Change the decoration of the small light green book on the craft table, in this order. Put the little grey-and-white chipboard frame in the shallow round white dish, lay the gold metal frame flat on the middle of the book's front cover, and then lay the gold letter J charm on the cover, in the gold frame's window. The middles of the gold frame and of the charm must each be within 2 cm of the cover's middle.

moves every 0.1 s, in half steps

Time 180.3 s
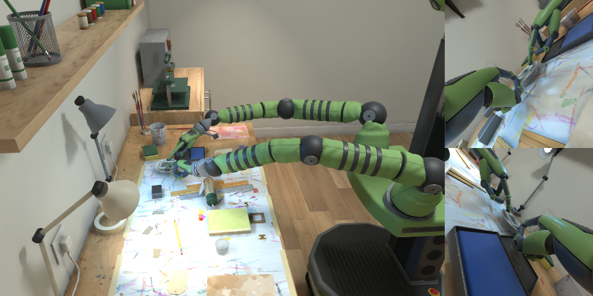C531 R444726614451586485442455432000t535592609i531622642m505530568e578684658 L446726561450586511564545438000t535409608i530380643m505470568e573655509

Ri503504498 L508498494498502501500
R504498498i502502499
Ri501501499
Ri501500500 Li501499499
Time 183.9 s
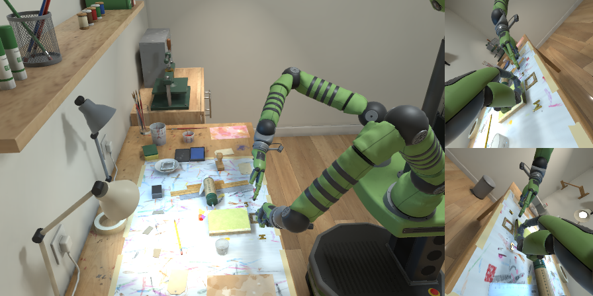C531 R524717536464591480497477403000t535592609i530619644m505530568e580645656 L527717475463591518511523403000t535409608i530381644m505470568e612603450

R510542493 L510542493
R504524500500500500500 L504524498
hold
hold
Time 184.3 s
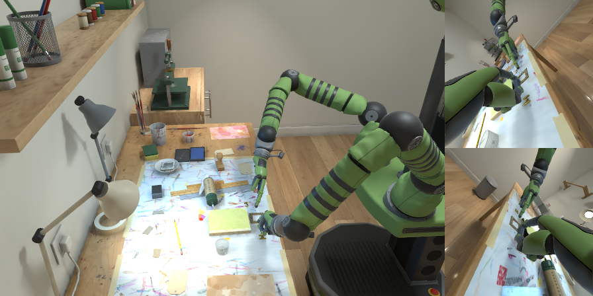C531 R526722535465591479498477403000t535592609i530619644m505530568e579646654 L528723474463591517511523403000t535409608i530381644m505470568e610606449

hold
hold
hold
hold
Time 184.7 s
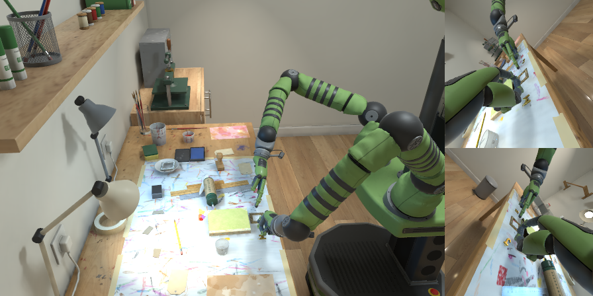C531 R526722535465591479498477403000t535592609i530619644m505530568e579646654 L528722474464591517511523403000t535409608i530381644m505470568e610606449

R501508497 L503508501
R500518496 L503516501
R500524496 L503522501
R501520497 L501520502
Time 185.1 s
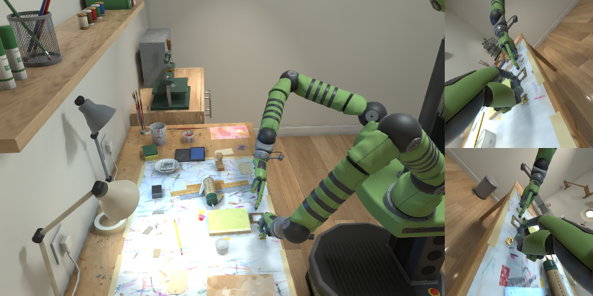C531 R525725534465591479498477403000t535592609i530619644m505530568e578647653 L528725474464591517511523403000t535409608i530381644m505470568e609607449

R502512495 L501512506
R502506492 L501504511
R503502489 L502500512
R503502489 L502500512
